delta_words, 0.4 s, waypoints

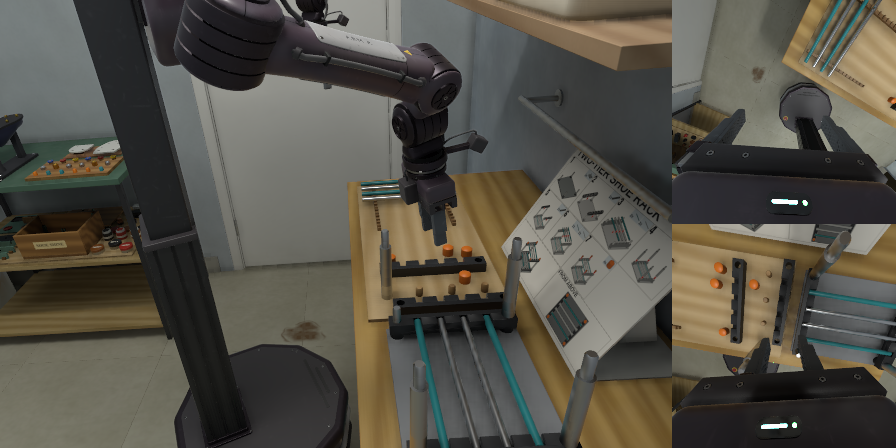R 137 429 706, 14 99 8, 24 5 -97, 39. L -70 299 1336, 0 100 0, 39 0 -92, 110. Base. Camera 634, -4 49 87, 100 8 0

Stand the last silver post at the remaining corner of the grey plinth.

R left 82 down 10 away 71 tipnear 5 ccw 4 tipleft 8 L right 1 down 1 away 1 tipaway 0 B500500500
